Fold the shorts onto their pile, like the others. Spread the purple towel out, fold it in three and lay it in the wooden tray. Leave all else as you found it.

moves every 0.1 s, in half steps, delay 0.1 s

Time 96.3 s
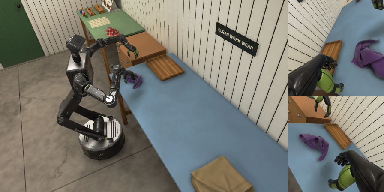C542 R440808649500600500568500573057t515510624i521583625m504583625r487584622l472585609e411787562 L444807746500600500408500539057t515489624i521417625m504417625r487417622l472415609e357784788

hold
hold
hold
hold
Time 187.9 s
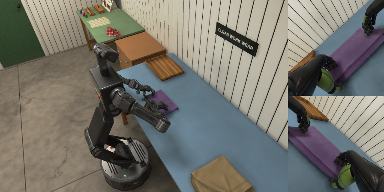C542 R508844584511598514576483562051t515514625i521580625m504580626r487581622l473582610e507781492 L483844632518598501405517473052t515486624i521420626m504420625r487420622l473417609e393805675

R497510500 L498510499
R497510500 L498510499
R498508499 L498510499
R498508499 L498508499
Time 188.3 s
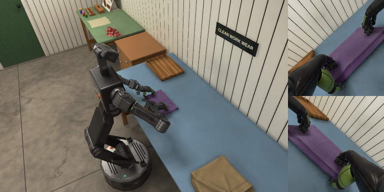C542 R508847584511598513576483562051t515514625i521580625m504580626r487581622l473582610e506782492 L484847632518598501405517472052t515487624i521420626m504420625r487420622l473417609e392806674

L497506500
hold
hold
hold
R500502500m500500499
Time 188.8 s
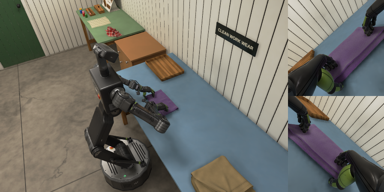C542 R508848584511598514576483562052t515513625i521581625m504580625r487581622l473582610e506783492 L483847631518598501405517473052t515486624i521420626m504420625r487419622l473417609e392806675

R500504500 Lm500499500
Lt500501500
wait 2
R498504499504500495500 L497506500503500492500i501500500
R498504499508500493500 L496506499505500486500m500500501
L496508499503500490500
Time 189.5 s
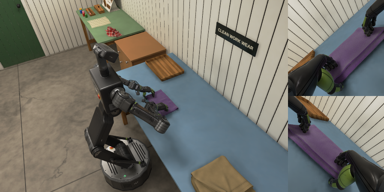C542 R508847584513598516576480562052t514513624i521581625m504580625r487581622l473582610e505783491 L483846631522597503406522473052t515487624i521420626m504419625r487419622l473417609e390806674

R498506499
Rt502499499
Rt502499500m500500501 Lm500500499
Rt501504500i500495500m500496500r500495500l500497500 Lt501496501i499505500m500506500r500505500l500505500
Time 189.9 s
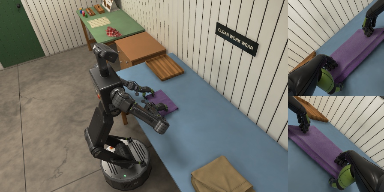C542 R508847584514598517576479562052t514514624i521581625m504580625r487581622l473582610e505784491 L483846631524597502407523473052t514487624i522420626m504419626r487419622l473417609e390806674

Rm500495500 Lm500506500
Ri500495500m500495500r500495500l500497500 Li500505500m500505500r500505500l500504500
Rt501504500i500495500m500495500r500495500l500497500 Lt501495500i500506500m500506500r500505500l500505500
Rt500504500i500495500m500495500r500495500 Li500506500m500506500r500505500
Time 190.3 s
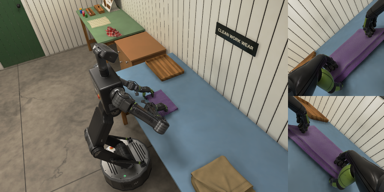C542 R508847584514598517576479562043t515517624i521574625m504575625r487575622l472578610e505784491 L483846631523597502407523473044t514485625i521426626m504426626r487426622l472424609e390806674

Ri500496500m500495500r500495500l500497500 Li500506500m500506500r500505500l500505500
Rt500504500i500496500m500495500r500495500l500497500 Lt500495500i500506500m500506500r500505500l500505500
Rt500504500i500496500m500495500r500495500l500497500 Lt500495500i500506500m500506499r500505500l500505500
Rt500504500i500495500m500495500r500494500l500497500 Lt500495500i500507499m500507499r500505500l500505500
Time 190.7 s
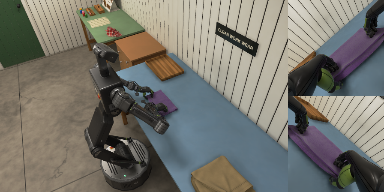C542 R508848584514598517576479562034t515520624i521569625m504570625r487568622l472574610e505784491 L483847631524597502407524473033t515481624i521433626m504433626r487432622l472430609e390806674

Rt500498500i500495500m500495500r500494500l500496500 Lt500495500i500507499m500506499r500505500l500505500
Ri500495500m500495500r500494500l500496500 Lt500494500i500506500m500506500r500505500l500505500
Ri500495500m500494500r500494500l500495500 Lt500494500i500505500m500506500r500505500l500505500
Ri500494500m500494500r500494499l500495500 Lt500494500i500506500m500506500r500506500l500505500
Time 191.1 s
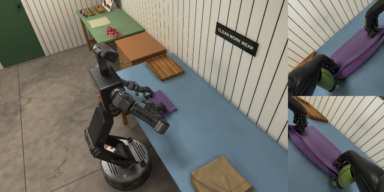C542 R508848584514598517575478562030t515520624i521564626m504565626r487562622l472569610e505784491 L484847631524597503407524473023t515476625i521439626m504438626r487438622l472437609e390807674

Ri500494500m500494500r500493499l500494500 Lt500494500i500507499m500507499r500506500l500505500
Ri500493499m500493499r500494499l500494500 Lt499493500i500508499m500502499r500506500l500506500
Ri500493499m500493499r500494500l500494500 Lt499493500i500508499r500506499l500506500
R498504496i500493499m500493499r500494500l500494500 Lt499494499i500503499r500507499l500506500
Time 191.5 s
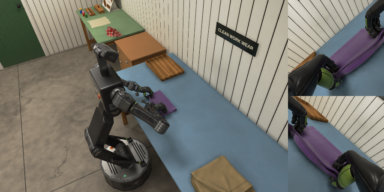C542 R508847584514597517575478562026t515518624i521558626m504560626r487556622l472562610e505784491 L484847631525597503407525473016t516473625i522442627m504440626r487445622l472444609e390807674

Rm500493499r500494500l500493499 Lt500485496i499510497m500507498l501505500
Ri500495500m500499499r500493499l501493499 Lt502473491i498516494m500511497r500504500
Ri500495500l501494500 Lt503467486i498521491m501513495
Ri500494499l500495500 Lt503468486r501503499l500501500
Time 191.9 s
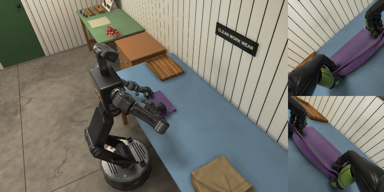C542 R508847584514597517575478562024t516517624i521553626m504558626r487550623l472553609e505784491 L484847631525597503407525473008t516466624i521444626m504443626r487449623l473449609e389807674

Rt500506500m500499500r501498499l500497500 Li499520491m501511495r501503499l500501500
Rt500518498i499492497m500496499
Rt501529493i498486494m500492497r501498499l500499500 Li499521492r500504499l500501500
Rt502535489i498481492m500489496r500497499l500498500 Lt504470487m500511496l500501500
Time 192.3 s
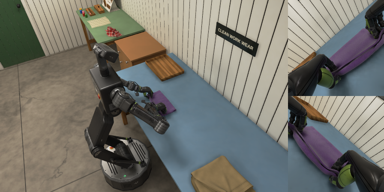C542 R508847584514597517575478562009t516528623i521549625m504555625r487550622l472550609e505784491 L484847631525597503407525473006t516466624i520445626m504444625r487450622l473450609e389807674

Ri498482491m500490496 Li499521491l500501500
Rt502528490i498481491m501491497 Lt501468486m500511496
Rt502529489m501490497 L494508501i495520491
Rt502529489 Lm501511495
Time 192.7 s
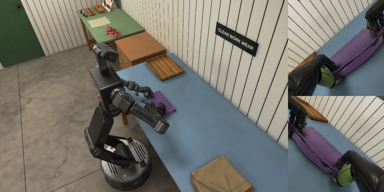C542 R508847584514597517575478562005t517530624i522549625m505552625r487549622l472548609e505784491 L484847631525597503407525473006t516466624i522446626m503445626r487451622l473451609e389807674

Rt502531488m500489495 Li497522491
R500506497m500489495 L495508504t503467486
Rm500488495 Lm501511495
R500506497t502531488 Lt502466485m501512495
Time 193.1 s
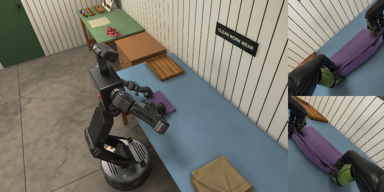C542 R508847584514597517575478562005t517530624i522549625m503551626r487548622l472548609e505784491 L484846631525597503407525473005t517467625i523447627m504445626r487452622l473451609e389807674

Rt502532488 L496508502
R501506496t502533487 Li496522491
Lt502465485
Rm503489495
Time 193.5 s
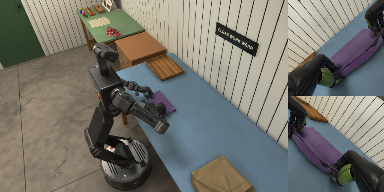C542 R508847585514597517575478562004t517530624i522549625m501550626r487548622l472548609e505784491 L484846631525597503407525473005t516467625i522448626m503446626r487452622l473451609e390807674

L495506504t503464484m501512494
Li497522490
hold
R499506494
Lm503512495
R501506496
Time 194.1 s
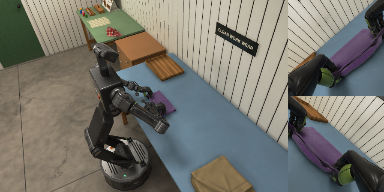C542 R508847585514597517575478562004t517530624i522549625m501550626r487548622l472548609e505784491 L484846631525597503407525473005t516467625i521447627m502446626r487452622l473451609e390807674

hold
hold
R501492496501502496500 L497494500501498498500
R504476495502502494500 L499480502502498497500
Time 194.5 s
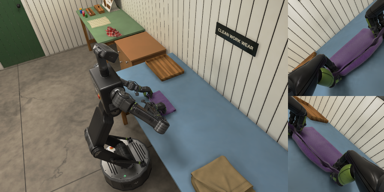C542 R508846585515597518575477562004t517530624i522549625m502549626r487547622l472548609e505784491 L484846631525597503407525473005t517467625i522447627m505447627r487452622l473451609e389807674

R507466498505502494500m503489494 L502466504503500492500e504492511
R507458500508500493500 L505458506504500491500e506490512
R508456503507500490500 L506456505503500492500
R509452504508500489500e505484496 L510454507503500490500
